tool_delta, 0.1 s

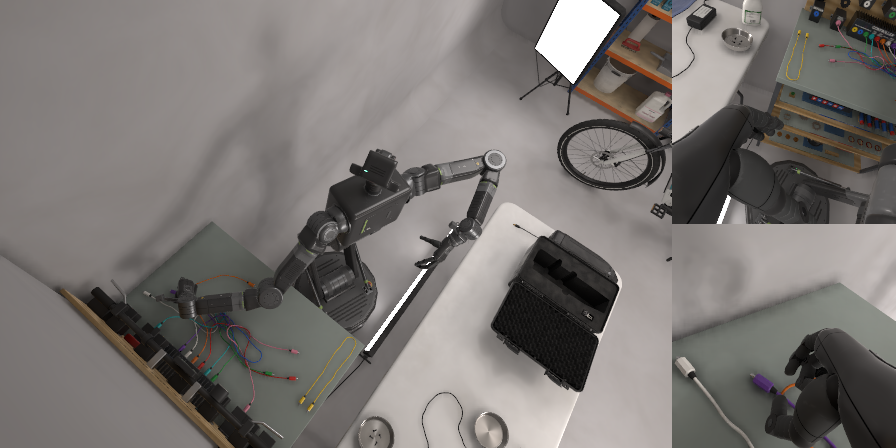R -453 1678 547, -43 90 1, 5 1 100, 14, tips 18 27 106, 17 67 108, 6 43 74, -10 41 66, -21 39 60. L 541 1462 698, -68 66 31, 18 -27 95, 96, tips 15 12 123, 21 -106 124, 4 -106 125, -13 -107 122, -28 -104 102. Base. Camera 1720, 11 87 48, 99 -13 0

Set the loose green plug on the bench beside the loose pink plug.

R500499498501500498499t500501500i500499499m500500500l500500500 L500500500 B500500500
